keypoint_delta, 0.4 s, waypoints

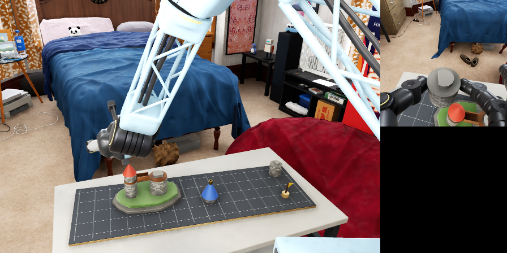R -219 465 809, -36 50 79, 91 -1 42, 47, tips 0 -36 176, 30 97 176, 0 34 178, -30 96 176. Camera 706, 1 45 89, 100 -2 0

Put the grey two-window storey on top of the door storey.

R595494547449500420389501448t500508498i500500500m500488497r500500500
